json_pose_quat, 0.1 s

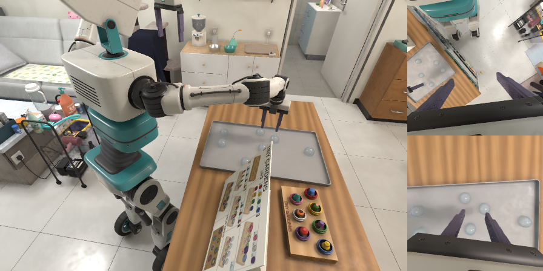R 567 -435 96, 12 4 -99, 28 -96 -1, 60. L 432 88 468, 0 0 -100, 0 100 0, 128. Base. Camera -345 -760 781, 60 50 -63, 64 -77 0
{"right": {"position": [0.567, -0.435, 0.096], "rotation": [0.012, -0.988, -0.143, -0.065], "gripper": 0.060}, "left": {"position": [0.432, 0.088, 0.468], "rotation": [0.000, 0.000, 1.000, 0.000], "gripper": 0.128}, "base": [0.000, 0.000, 0.000]}

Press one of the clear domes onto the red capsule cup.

{"right": {"position": [0.589, -0.395, 0.088], "rotation": [0.010, -0.988, -0.139, -0.067]}, "left": {"position": [0.432, 0.089, 0.468]}, "base": [0.000, 0.000, -0.001]}
